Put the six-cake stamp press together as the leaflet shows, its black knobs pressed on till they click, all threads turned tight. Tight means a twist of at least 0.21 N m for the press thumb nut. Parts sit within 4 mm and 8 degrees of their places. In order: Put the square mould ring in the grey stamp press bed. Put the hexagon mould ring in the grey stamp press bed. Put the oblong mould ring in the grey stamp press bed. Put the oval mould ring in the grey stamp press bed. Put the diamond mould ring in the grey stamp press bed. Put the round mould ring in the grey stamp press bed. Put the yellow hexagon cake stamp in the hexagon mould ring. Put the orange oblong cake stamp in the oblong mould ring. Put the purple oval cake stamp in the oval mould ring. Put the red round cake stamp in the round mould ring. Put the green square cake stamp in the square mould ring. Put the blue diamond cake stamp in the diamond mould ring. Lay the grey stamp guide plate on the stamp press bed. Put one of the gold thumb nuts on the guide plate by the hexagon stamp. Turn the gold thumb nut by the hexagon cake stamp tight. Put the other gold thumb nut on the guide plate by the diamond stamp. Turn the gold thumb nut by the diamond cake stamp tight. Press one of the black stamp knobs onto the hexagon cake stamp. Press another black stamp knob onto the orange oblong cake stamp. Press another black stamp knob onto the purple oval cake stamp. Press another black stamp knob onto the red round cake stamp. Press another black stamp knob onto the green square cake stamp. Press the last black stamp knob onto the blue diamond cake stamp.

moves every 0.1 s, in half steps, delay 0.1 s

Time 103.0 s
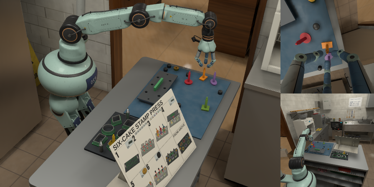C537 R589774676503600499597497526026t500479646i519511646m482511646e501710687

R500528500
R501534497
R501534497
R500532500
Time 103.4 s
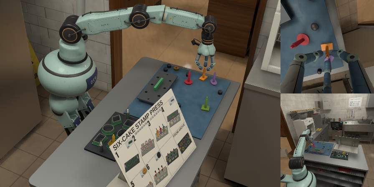C537 R589781676503600500597497525026t500479646i519511646m482511646e501712687

R500528500
R500516500
R500504500
hold
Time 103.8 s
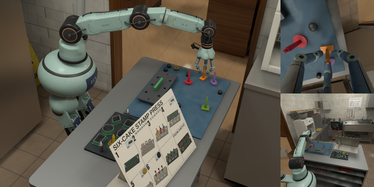C537 R589785676503600500597497525026t500479646i519511646m482511646e502712687

hold
Rt500504500i497498500m504498500
hold
Rt500504500i497498500m504498500
Rt500504500i496498500m504497500
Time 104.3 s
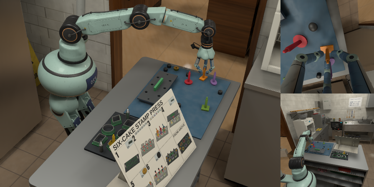C537 R589785676503600500597497525020t500482646i516509646m485509646e501712687

Rt500504500m504497500
Rt500504500i496498500
Rt500504500i496498500m504498500
Rt500504500i496498500m504498500
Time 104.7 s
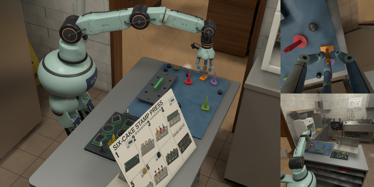C537 R589785676503600500597497525012t500486646i513508646m488507646e501712687

Rt500502500i498499500m504498500
Rt500503498i495497497m506497497
Rt500508495i489493493m511493492
Rt500510494i486492491m514492490
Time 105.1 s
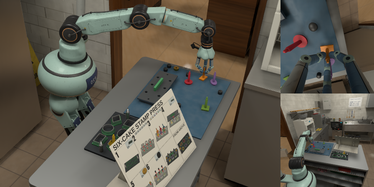C537 R589785676503600500597497525008t500488646i511506646m490505647e501712687

Rm513493492
hold
hold
R500480500t500510495m513493492
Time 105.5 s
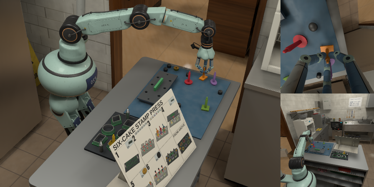C537 R589785676503600500597497525007t500489646i511506646m491505646e501712687

R500458500
R497438499i486492492
R491426493i486492491m514493491
R472422474t500511494m514492491
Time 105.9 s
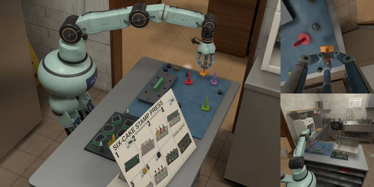C537 R589775676503600500597497525007t500489646i511506646m491505646e501710687

R450430454m515492491
R435446440500498500500
R428462432
R424474429501496502500
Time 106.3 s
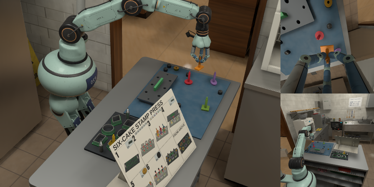C537 R576760663504600500597496526006t500489646i511506646m491505646e489687681

R424482427501496502500
R422488428500496500500
R422490428500494500500
R422492428499494503500
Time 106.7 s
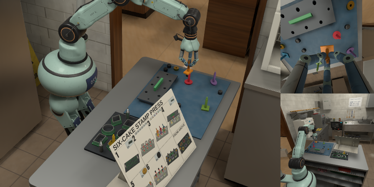C537 R559757647504600501595496529006t500489646i511506646m491505646e477674675

R421496426499496503500
R424500427501496502500
R424500427500496500500
R424502427498494501500
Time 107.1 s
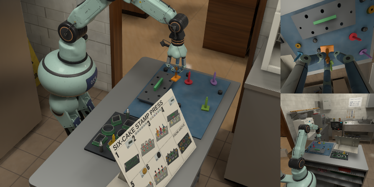C537 R542757630504600501594496533006t500489646i511506646m491505646e467667670

R421502426499494503500
R421506426499496503500
R422506428500496500500
R422508428500494500500
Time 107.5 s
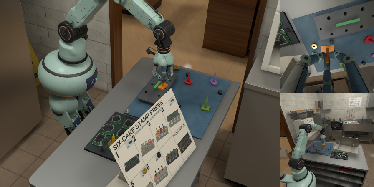C537 R527758616504600501593496536006t500489645i511506646m491504646e461665666

R423508425i485491490m514494491
R424510427499496503500
R422510428499494503500
R422510428
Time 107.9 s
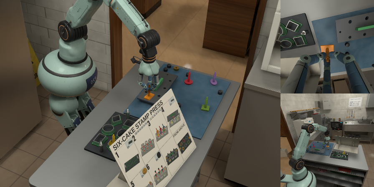C537 R508760598504600501591496540006t500489645i511506646m491504645e453664658

R421512426498496501500
R424514427498494501500
R424514427500494500500
R424514427500496500500
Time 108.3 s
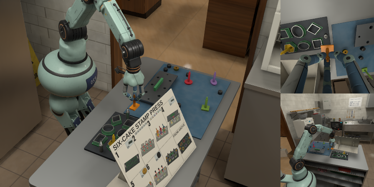C537 R492763581504600501590496544006t500489645i511506646m491504645e448666649

R422518428498496501500
R424518429499496503500
R424518427499496503500
R424520429
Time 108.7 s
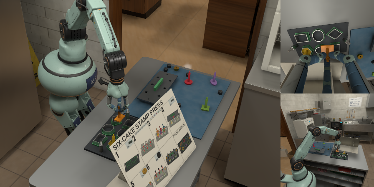C537 R477766567503600502589496546006t500489645i511506646m491504645e444670642

R428522434498498501500
R440522443
R452520453
R465518468
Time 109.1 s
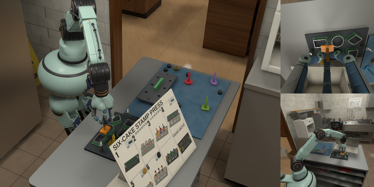C537 R462772552503600501588496547006t500489645i511506646m491504645e438679630

R478516480
R490510491i485490490m514495492
hold
hold
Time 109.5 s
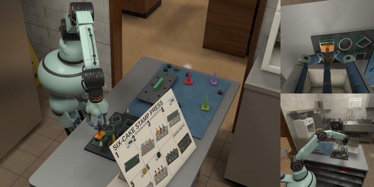C537 R459774549503600501588497547006t500489645i511506646m491505645e437681628

hold
hold
R500502500
R500506500499498498500
R500510500
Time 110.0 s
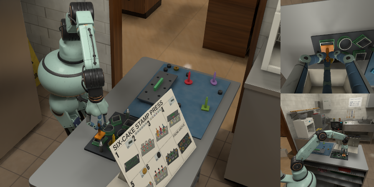C537 R459774549504600500588497548006t500489645i511506646m491505645e437681628

R500510500500498500500
R500510500500498500500
R500510500499498498500
R498512501
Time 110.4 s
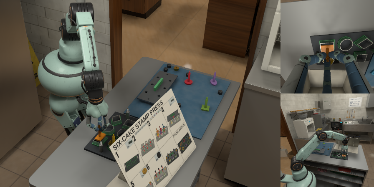C537 R459776549504600500587496549006t500489645i511506646m491505645e437681627

R498512501
R500510500
R502510499
R502510499
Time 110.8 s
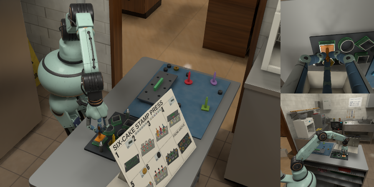C537 R458779549505600500587496549006t500489645i511506646m491505645e437682627

R500510500
R500510500
R499510498
R499510498
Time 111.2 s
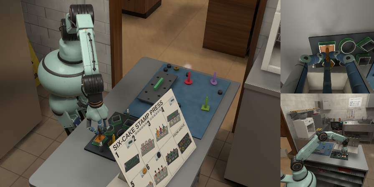C537 R459781549505600500587496549006t500489645i511506646m491505645e437683626

R500510500
R501510502
R500510500
R500500500
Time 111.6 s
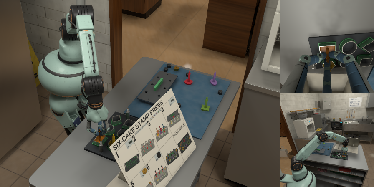C537 R459783549505600500587496549006t500489645i511506645m491505645e437684626

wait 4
Rt501510495m513495493
Rt501509496i486492492m511496494
R500500500t500504498i494496497m505498498
R500498500t500499500i501500500m499500500
Rt500497500i502501500m498501500
R500496500t500495500i504502500m496502500
